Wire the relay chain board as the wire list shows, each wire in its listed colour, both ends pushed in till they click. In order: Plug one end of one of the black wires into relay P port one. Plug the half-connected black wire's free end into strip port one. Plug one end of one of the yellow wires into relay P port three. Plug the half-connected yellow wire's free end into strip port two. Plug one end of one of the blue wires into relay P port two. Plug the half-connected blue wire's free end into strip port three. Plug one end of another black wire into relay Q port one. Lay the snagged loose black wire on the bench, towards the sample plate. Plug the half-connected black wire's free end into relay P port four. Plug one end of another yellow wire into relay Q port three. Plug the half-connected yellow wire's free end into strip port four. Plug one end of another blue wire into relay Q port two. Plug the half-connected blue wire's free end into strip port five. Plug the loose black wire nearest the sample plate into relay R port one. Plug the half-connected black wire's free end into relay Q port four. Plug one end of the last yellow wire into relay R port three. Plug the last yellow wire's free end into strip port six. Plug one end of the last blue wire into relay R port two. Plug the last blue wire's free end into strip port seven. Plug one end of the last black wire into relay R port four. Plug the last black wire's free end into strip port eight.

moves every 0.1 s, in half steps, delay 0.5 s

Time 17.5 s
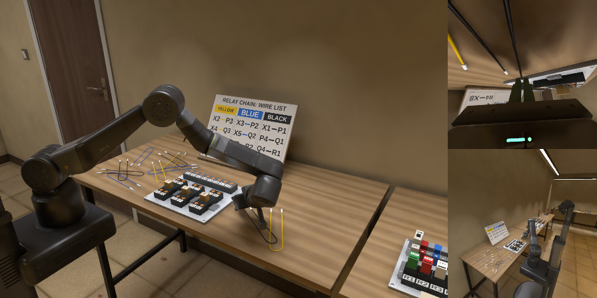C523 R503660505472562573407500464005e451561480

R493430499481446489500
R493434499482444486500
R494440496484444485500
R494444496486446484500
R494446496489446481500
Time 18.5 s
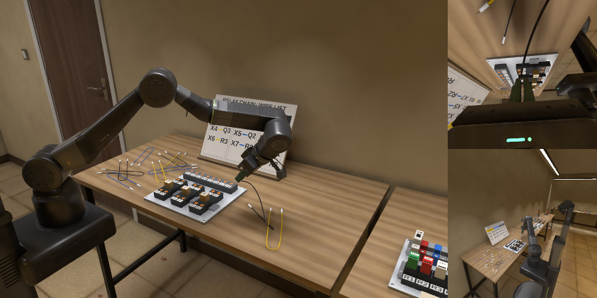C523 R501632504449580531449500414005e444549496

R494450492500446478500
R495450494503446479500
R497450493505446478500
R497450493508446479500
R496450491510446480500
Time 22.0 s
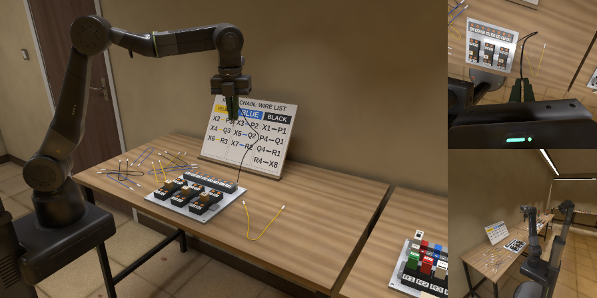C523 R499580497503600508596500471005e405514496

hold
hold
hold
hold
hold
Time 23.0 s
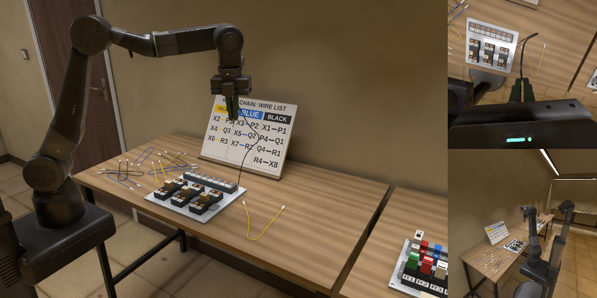C523 R499580497503600508596500471005e405514496

R504582471521500492500
R486598498517500494500
R470606516514500496500
R448602536512500497500
R427594548514500496500
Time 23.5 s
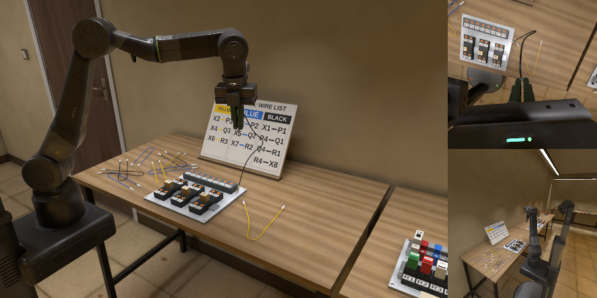C523 R504586482505598517596500471005e410516489

R408574559515500495500
R398556566515500495500
R394544570515500495500
R392542571517500494500
R393542573518500496500
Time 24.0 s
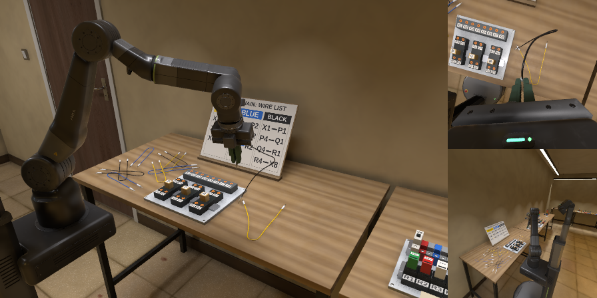C523 R496614486509594532596500471005e408515487

R392540571516500497500
R393536573516498497500
R393534573515498495500
R394530575512500497500
R399530572510500498500
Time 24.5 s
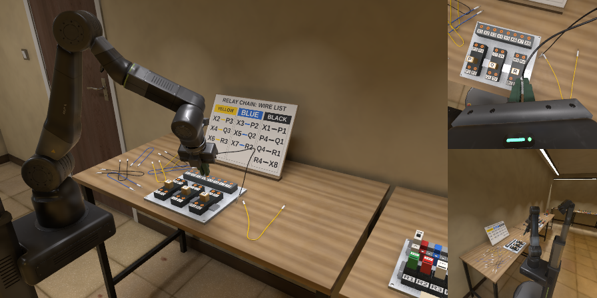C523 R469629504515588545596499470005e395509491

R416536560
R436544546
R463548529
R482544513
R495526503
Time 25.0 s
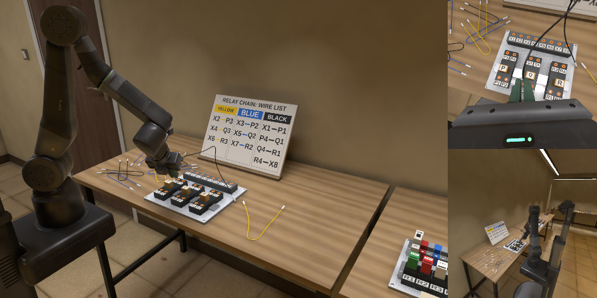C523 R440638524518581556595499470005e388506495

R498508501
hold
hold
hold
R500504500
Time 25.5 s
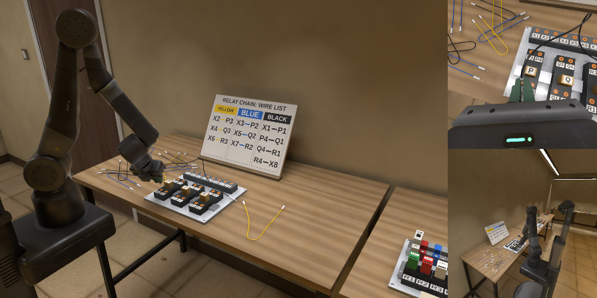C523 R428650532518580557596500471005e398511499

R502508499
R502510499
R500510500
R497510499
R497508499
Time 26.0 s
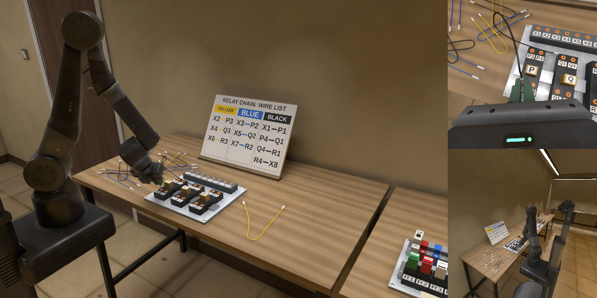C523 R428650532518580557596500471005e399511499

hold
hold
R497502499
hold
hold
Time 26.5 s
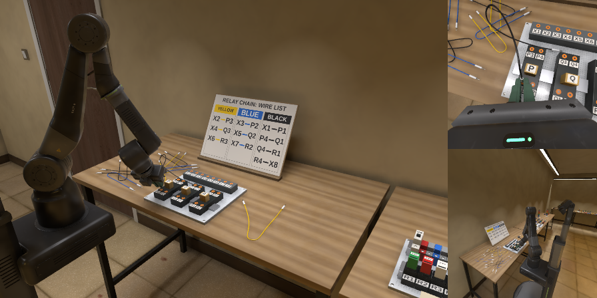C523 R429653532518580558596500471005e403513499

R497508499
R497514499
R497516499
R497518499
R498516501
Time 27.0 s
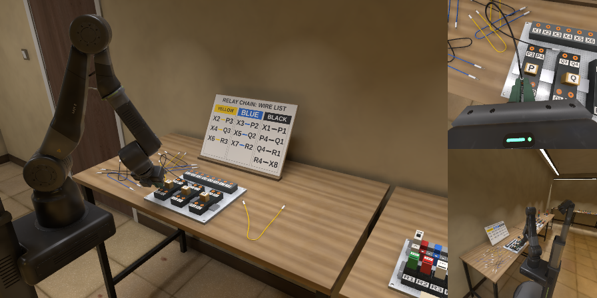C523 R429654532518580558596500471005e404513499

R498516501
hold
hold
hold
R500508500
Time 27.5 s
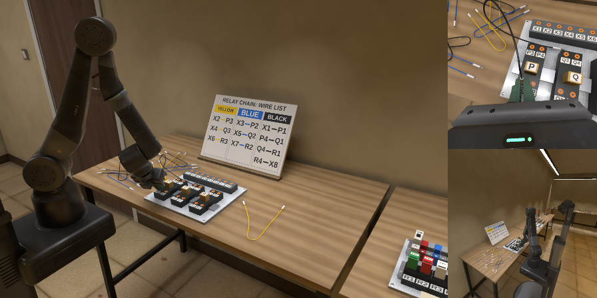C523 R429655532518579559596499471005e408515498

R500504500
R498500501496500502500
R498496501
hold
hold
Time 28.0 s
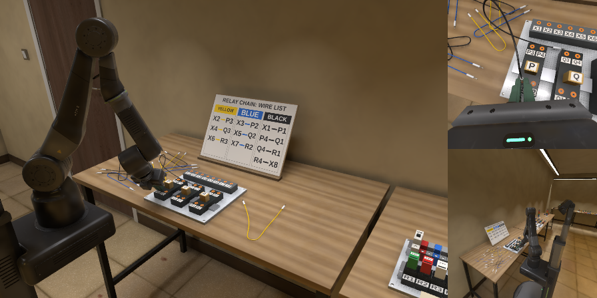C523 R429656532518579559596500471005e408516498

R500498500500500500510
R500500500
hold
hold
R498500501
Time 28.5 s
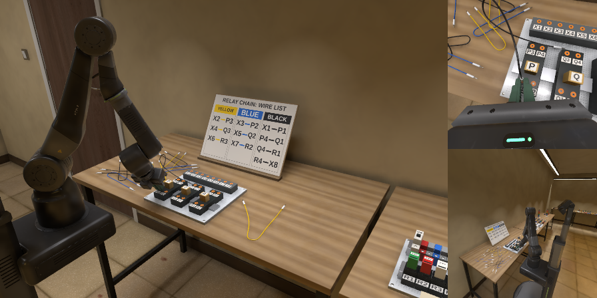C523 R429656532518580557596500471005e406515499

hold
hold
hold
hold
hold
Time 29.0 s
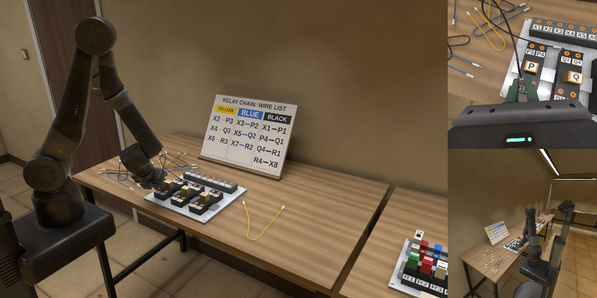C523 R429656532517580557596500471015e407515499

R498478492
R499456483500500500515
R507442477496494500500
R522442476490488502500
R540452481482482504500
R552462484476476505500
R565472487469468504500
R574478487463462502500
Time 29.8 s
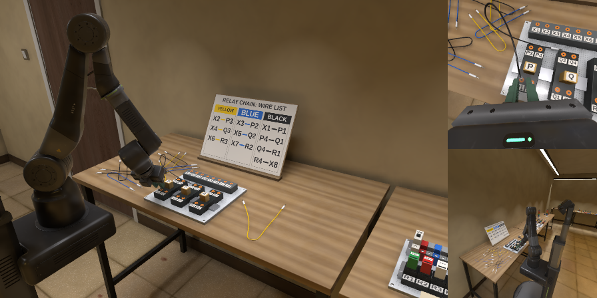C523 R429650530517580557596500471015e396509497

R577480490460460499500
R575480491458460496500
R573480490457458494500
R573480490458458491500
R577480490460458486500
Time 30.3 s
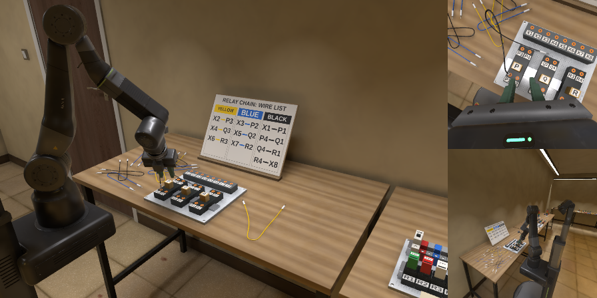C523 R442639525503591541600500494030e390507500

R580478491464460484500
R577478490468466484500
R568482490475472485500
R539488495487484491500
hold
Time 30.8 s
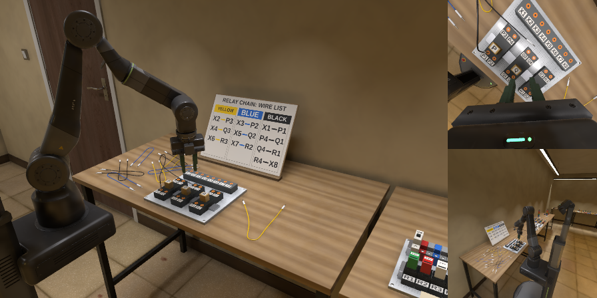C523 R463633522499600503595500532030e398512509

R497498499
hold
hold
hold
hold
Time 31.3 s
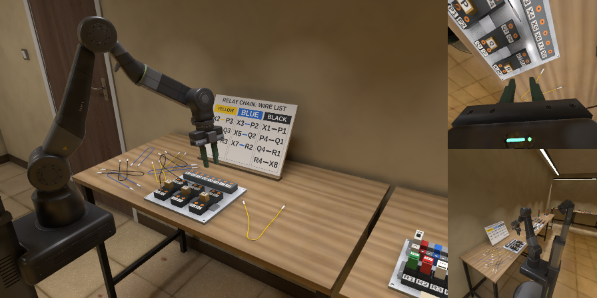C523 R480629520511598482584500554030e402515513

R497500499
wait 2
R497498499
hold
R502504508494494496496
R509514524483484488500
R514522535475474479500
R514524540470470474500
R514520538472470473500
R512518534474470473500
